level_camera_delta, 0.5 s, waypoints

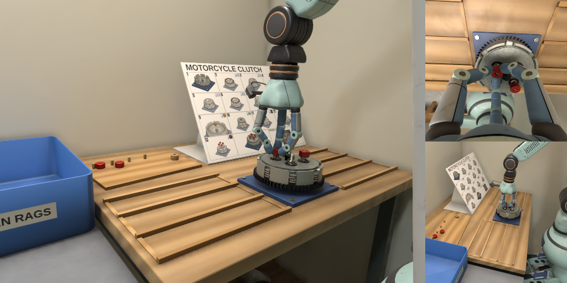R 147 170 645, 0 100 0, 99 0 17, 14, tips 0 -14 146, 15 8 146, -12 7 145. Base. Camera 258, 1 24 97, 100 -4 0

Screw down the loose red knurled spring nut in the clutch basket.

R499499502500587499486t500518490i476486484m523493486 B500500500
